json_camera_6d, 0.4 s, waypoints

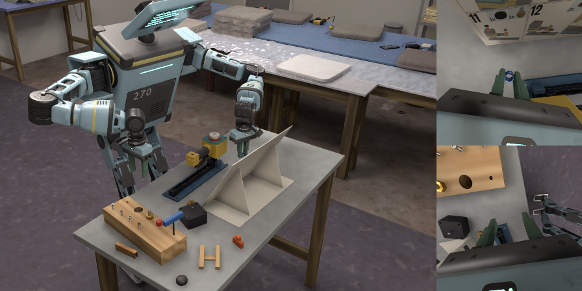R -294 96 1689, -2 88 48, -78 -31 54, 54. L 104 37 1960, -1 88 48, -84 25 -48, 18. Base. Camera 1042, 2 -88 -48
{"right": {"position": [-0.294, 0.096, 1.689], "rotation": [-0.629, 0.359, -0.690, -0.777, -0.314, 0.545], "gripper": 0.054}, "left": {"position": [0.104, 0.037, 1.960], "rotation": [0.540, 0.411, -0.734, -0.841, 0.251, -0.479], "gripper": 0.018}, "base": [0.000, 0.000, 0.000]}

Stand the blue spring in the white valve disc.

{"right": {"position": [-0.294, 0.096, 1.690], "rotation": [-0.629, 0.359, -0.690, -0.777, -0.314, 0.545], "gripper": 0.054}, "left": {"position": [0.090, -0.037, 1.920], "rotation": [0.554, 0.404, -0.728, -0.833, 0.256, -0.491], "gripper": 0.017}, "base": [0.000, 0.000, 0.000]}
